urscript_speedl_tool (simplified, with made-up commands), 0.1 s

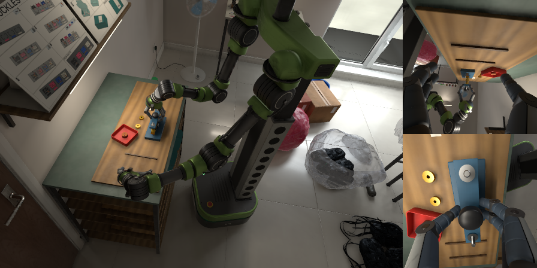R -140 1089 1010, 3 100 2, 99 -3 -11, 30, tips 0 -23 146, 12 24 147, -12 24 147. L -189 1079 646, 10 70 71, -99 0 14, 116, tips 0 67 145, 12 -66 146, -12 -66 147. Base. Camera 2082, 9 76 64, 99 -11 0

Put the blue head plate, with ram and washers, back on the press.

right: speedl(in_tool([0.004, -0.006, -0.080, 0.00, 0.00, 0.00]), a=5)
right: rq_move(180)
right: set_thumb([0.000, -0.020, 0.000])
right: set_index([0.000, 0.018, 0.000])
right: set_middle([0.000, 0.018, 0.000])
left: speedl(in_tool([-0.161, 0.007, 0.176, 0.00, 0.00, 0.00]), a=5)
left: rq_move(21)
left: set_thumb([0.000, 0.000, 0.000])
left: set_index([0.000, 0.000, 0.000])
left: set_middle([0.000, 0.000, 0.000])
set_base([0.000, 0.000, 0.00])
